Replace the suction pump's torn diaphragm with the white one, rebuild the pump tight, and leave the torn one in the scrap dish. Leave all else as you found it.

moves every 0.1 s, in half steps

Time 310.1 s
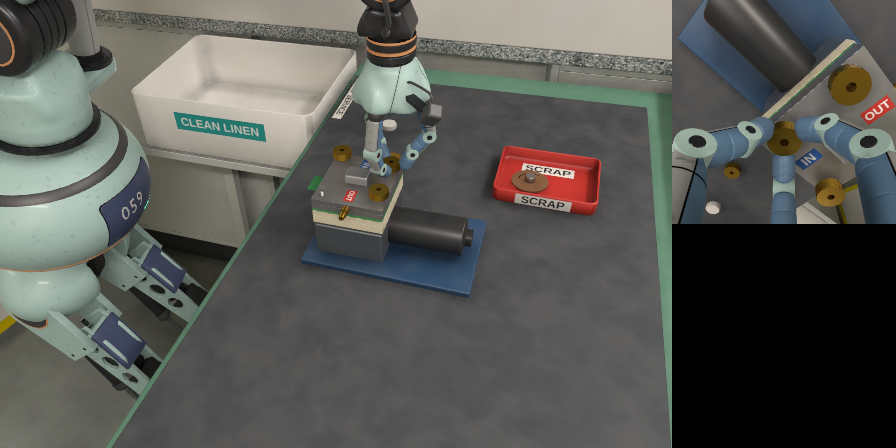C541 R510617417500600500400500506019t500483647i515508646m485509646e443503436

R498494501500496500500t500513494i485493492m514490492
R498490501500486500500t500504499i495497498m505496498
R498488501500450500500t500499500i501500500m499501500
R498486501500410500500t500497500i503501500m498502500
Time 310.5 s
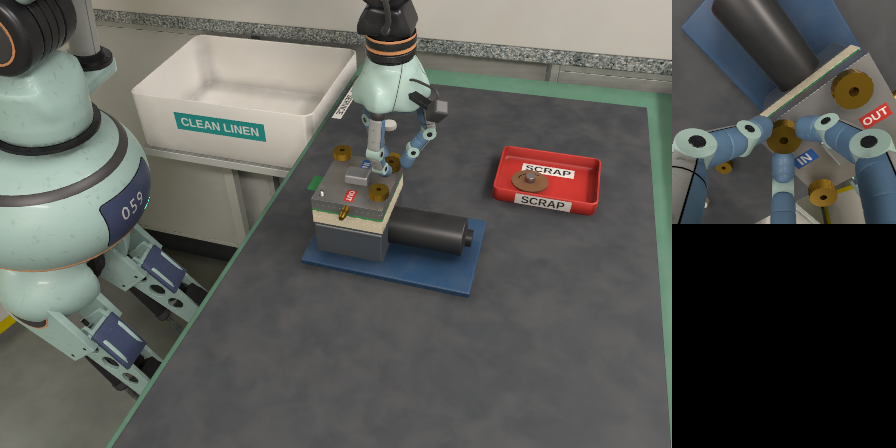C541 R510617417500600500401500490021t500481648i516509647m483509647e443503436

R498490501500392500500t500496499i504502499m496503499
R500498500500392500500t500495499i504503500
R502500499498388501500t500497499i503502500
R500500500498388501500
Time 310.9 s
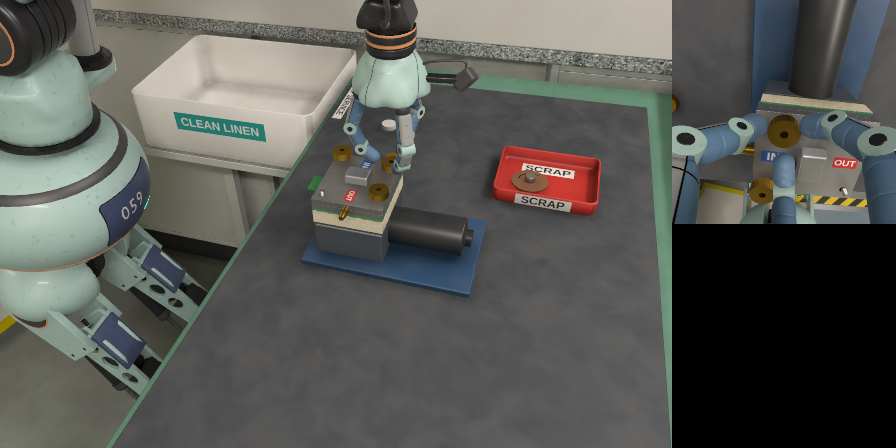C541 R510615417500600500432500427030t500477647i520511646m480511646e442502436

R498500501500392500500m500500501
R500500500500390500500
R500500500500388500500
R500502500500388500500
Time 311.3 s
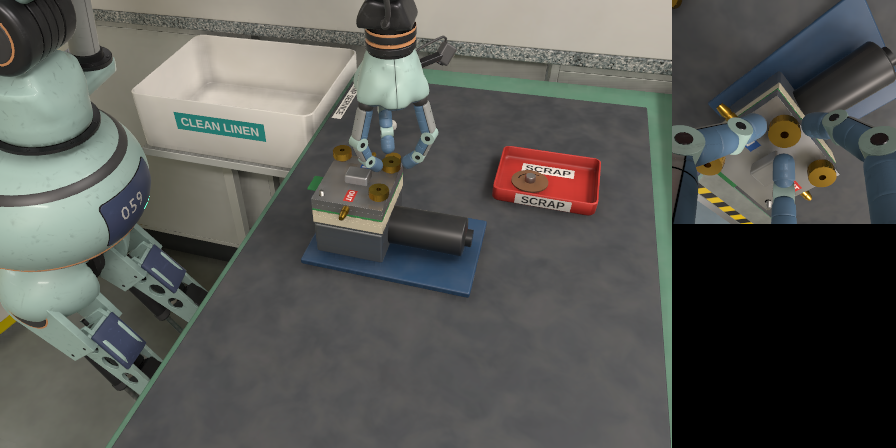C541 R510615417500600500509500400031t500477646i521512647m480512647e442502436

R500500500500390500500
R500500500500390500500
R500500500500390500500
R500500500498390501500
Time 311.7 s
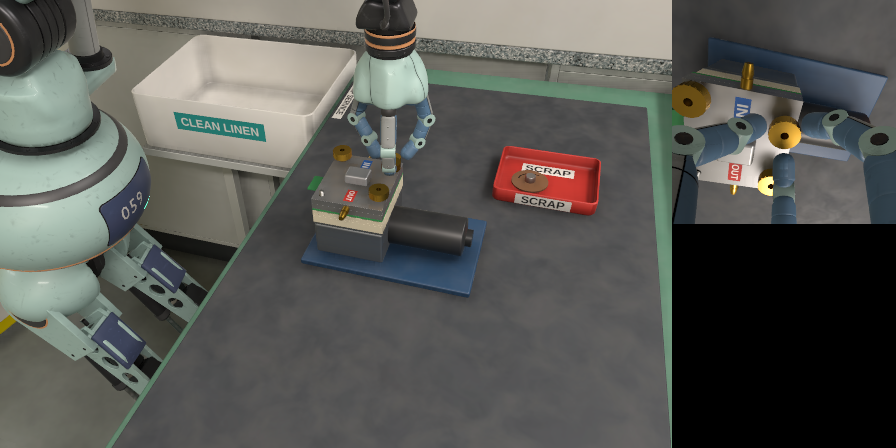C541 R510615417500600500580500439031t500477646i521512647m480512647e442502436

R500500500498390501500
R500500500500388500500
R500500500500390500500
R500500500500390500500
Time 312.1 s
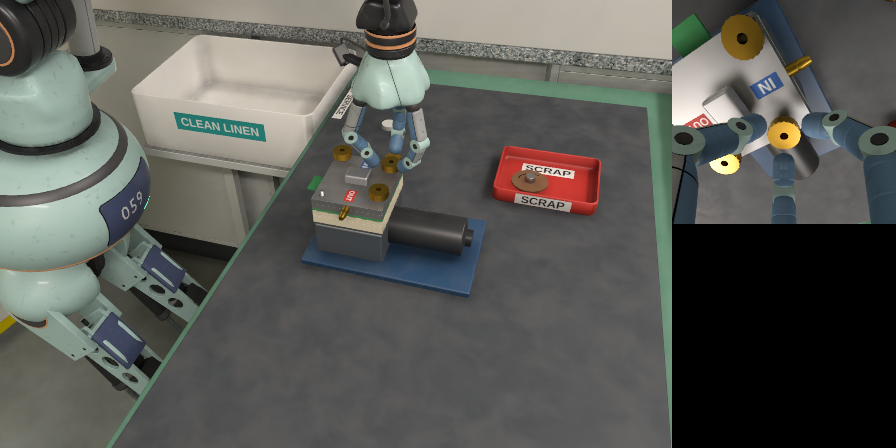C541 R510615417500600500596500529031t500477646i521512647m480512647e442502436

R500500500500390500500
R500500500500390500500
R500500500499390498500
R500500500497390500500
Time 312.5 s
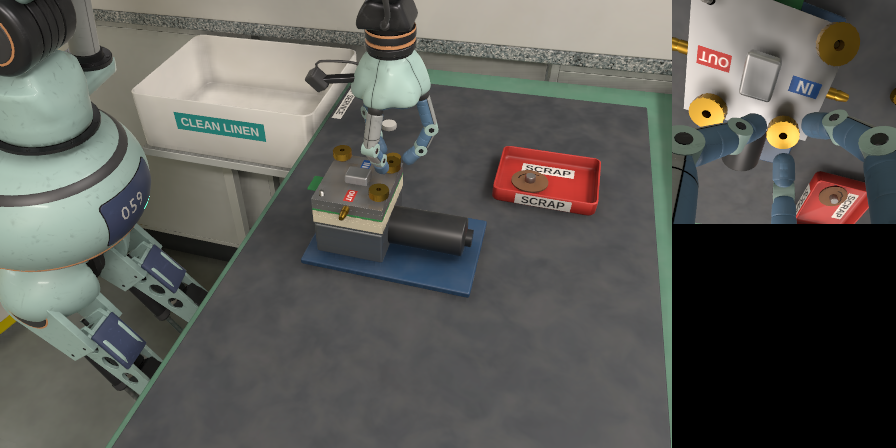C541 R510615417500600500543499590031t500477646i521512647m480512647e442502436

R500500500498390501500
R500500500500390500500
R500500500500390500500
R500502500500390500500
